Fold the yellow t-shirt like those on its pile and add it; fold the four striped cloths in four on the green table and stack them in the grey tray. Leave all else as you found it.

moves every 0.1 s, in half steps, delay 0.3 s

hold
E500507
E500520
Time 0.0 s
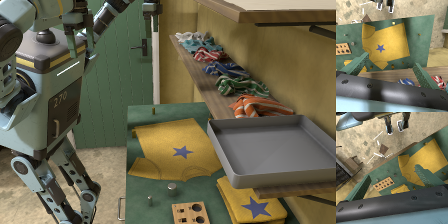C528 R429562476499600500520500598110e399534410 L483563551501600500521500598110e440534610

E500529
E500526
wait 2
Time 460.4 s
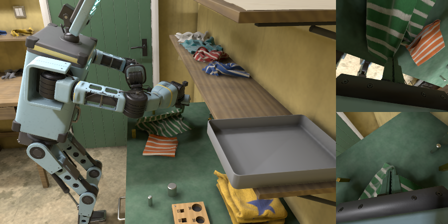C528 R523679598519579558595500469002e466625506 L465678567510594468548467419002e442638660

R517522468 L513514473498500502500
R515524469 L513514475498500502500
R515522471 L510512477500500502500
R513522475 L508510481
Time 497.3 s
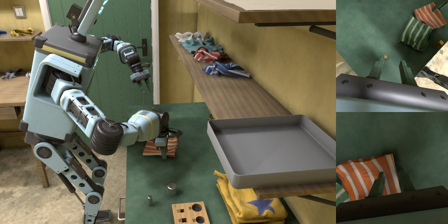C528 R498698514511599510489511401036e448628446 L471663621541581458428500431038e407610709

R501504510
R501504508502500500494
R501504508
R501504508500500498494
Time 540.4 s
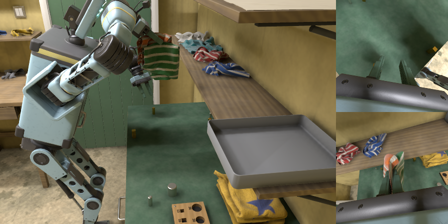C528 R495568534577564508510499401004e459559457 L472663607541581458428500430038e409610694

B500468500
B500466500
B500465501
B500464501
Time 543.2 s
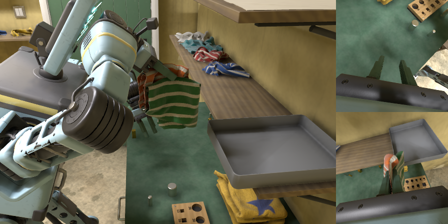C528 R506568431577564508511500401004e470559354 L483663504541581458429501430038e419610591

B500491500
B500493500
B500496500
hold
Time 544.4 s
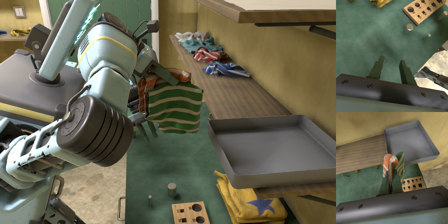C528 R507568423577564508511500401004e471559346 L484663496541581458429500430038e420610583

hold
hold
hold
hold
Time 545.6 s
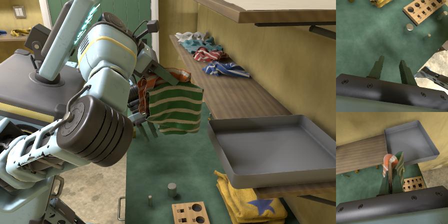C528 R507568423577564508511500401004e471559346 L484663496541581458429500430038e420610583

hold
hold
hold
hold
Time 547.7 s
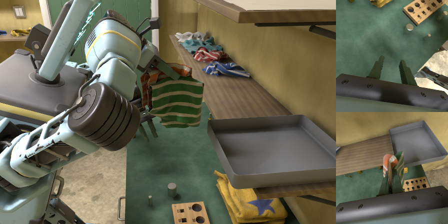C528 R508568433577563508511499401004e474557356 L484663496541581458429500430038e420610583

R541500531500500498500
R546500523500500498500
R551502516500500496500
R551502514
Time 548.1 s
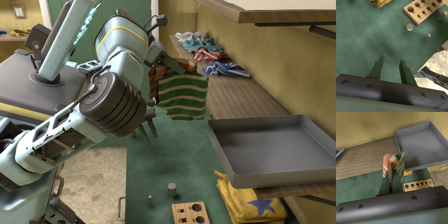C528 R514567444578562508510500401004e476556366 L484663496541581458429500430038e420610583

R551502512
R551502512500500498500
R551502512
R551504510e504504517
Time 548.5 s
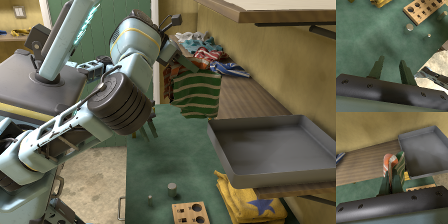C528 R525568448579561508511500401004e478559370 L484663496541581458429500430038e420610583

R551504510500500498500
R551502508500500496500
R551504508
R551504508
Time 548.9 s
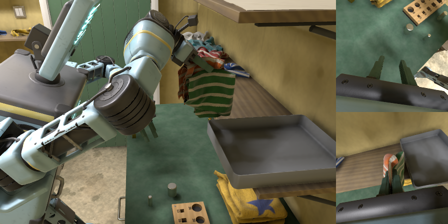C528 R536569450579560508511500401004e479560374 L484663496541581458429500430038e420610583

R552504506
R552504504
R552506502500502500500
R553508498
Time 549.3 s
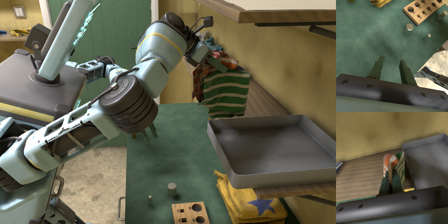C528 R547570452580559509511500401004e481563378 L484663496541581458429500430038e420610583

R551508498500500500500
R551508494500500502500
R549510491
R546512485500500502500
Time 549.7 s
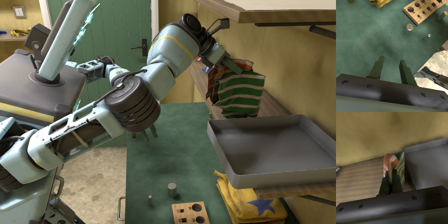C528 R559571452580560508510500401004e482565384 L484663496541581458429500430038e420610583

R533516473502500502500
R521518460506500505500
R513518451506502505500
R509516451504502504500
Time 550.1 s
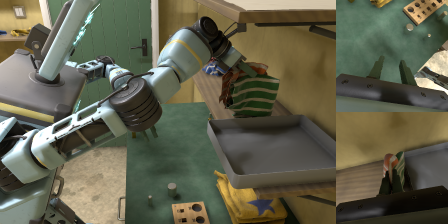C528 R570574450579561508511500401004e483568389 L484663496541581458429500430038e420610583

R505518452504500504500
R505518452504500504500
R507516451506500505500
R508516451506500505500
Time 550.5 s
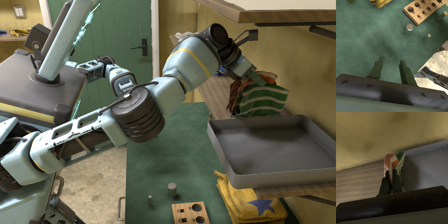C528 R574578441577563510510503401004e485571380 L484663496541581458429500430038e420610583

R506518450504500504500
R506518450504500504500
R506518450506500505500
R505518452506500505500
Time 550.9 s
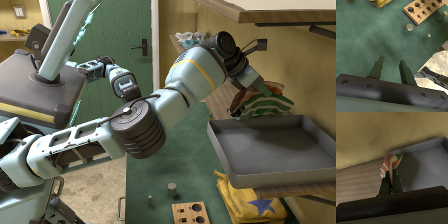C528 R575581430575565513511507401004e486574370 L484663496541581458429500430038e420610583

R505520452504500504500
R505520452504500504500
R505520452504500504500
R503524452504500504500
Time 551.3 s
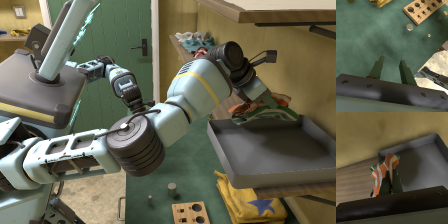C528 R576585419572567515511511401004e485578361 L484663496541581458429500430038e420610583

R503526454504500502500
R505526456504500502500
R504526464504500502500
R503522472
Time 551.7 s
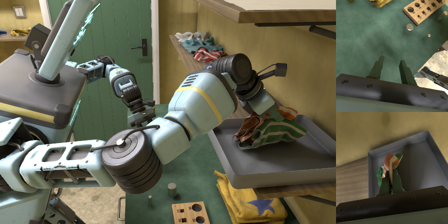C528 R577590409570569517511514402004e484581353 L484663496541581458429500430038e420610583

R502516478502502502500
R502512484
R501506492502500500500
hold
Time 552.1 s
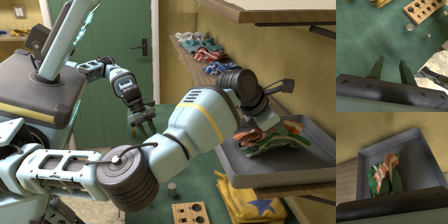C528 R578596401569569519511516402004e483585346 L484663496541581458429500430038e420610583

hold
hold
R500502498
R500506496498500500500
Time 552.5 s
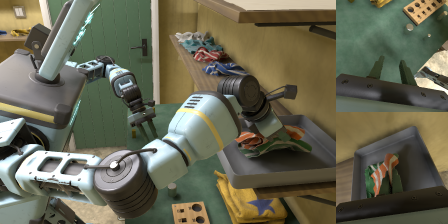C528 R578597398569570520510517402004e482586345 L484663496541581458429500430038e420610583

R501510492
R501512490
R501514488498502500500
R501516488
R501516488498500502500
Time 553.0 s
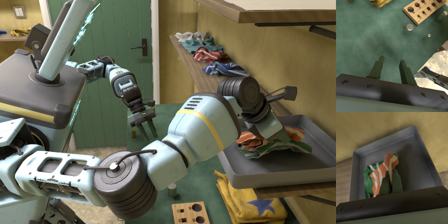C528 R578598398569570519511516402004e482587344 L484663496541581458429500430038e420610583

R501514488498500502500
R501510490498500500500e497496494
R501506494
R500502498
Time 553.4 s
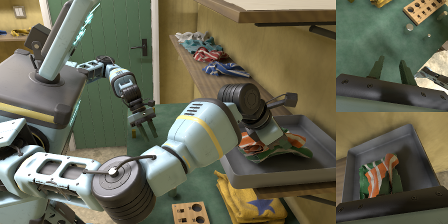C528 R579602395569570518510515402004e482589342 L484663496541581458429500430038e420610583

hold
hold
hold
R500500500498500500509
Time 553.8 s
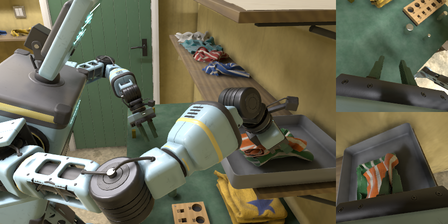C528 R579603394569570517511514402004e481588341 L484663496541581458429500430038e420610583

hold
R500500500498500500510
R500498498496500500505
R500498496494500499505
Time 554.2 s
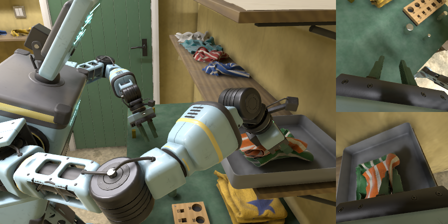C528 R579603393569570517511513401005e481588341 L484663496541581458429500430038e420610583

R501498492494500499500
R501498490494500499514
R501496488494500499500
R501494488492500499523
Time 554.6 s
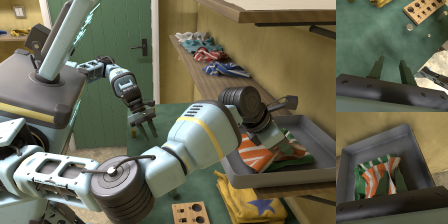C528 R579603393569570515511510401015e481588342 L484663496541581458429500430038e420610583

R499492488492502499500
R500492486492502499513
R500494484494500499500
R502492484496500500507
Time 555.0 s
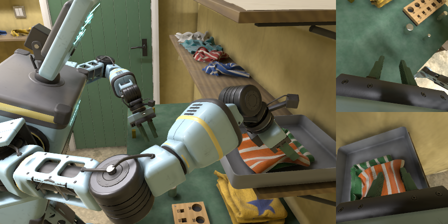C528 R579602390570571511511505401042e481587342 L484663496541581458429500430038e420610583

R502492484
R499492488498500500504
R499494490
R499496494498500500500
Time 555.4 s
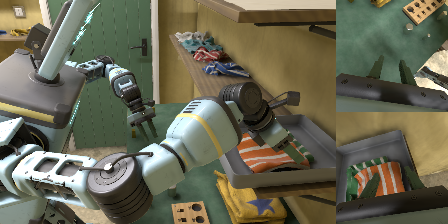C528 R579600387570571508510501401062e480586341 L484663496541581458429500430038e420610583

hold
hold
hold
R498494500
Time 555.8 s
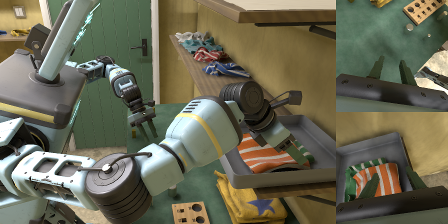C528 R579599385570571507510500401066e480585340 L484663496541581458429500430038e420610583

R496486500
R494476499500500498500
R490470499
R482464498502500498500
R476460499502498498495
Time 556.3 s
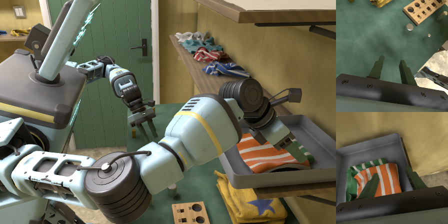C528 R578597385570571507510499401066e480585340 L484663496541581458429500430038e420610583

R470460503500496496500
R465466508500494498492
R460472512500494498500
R460476516500494498496
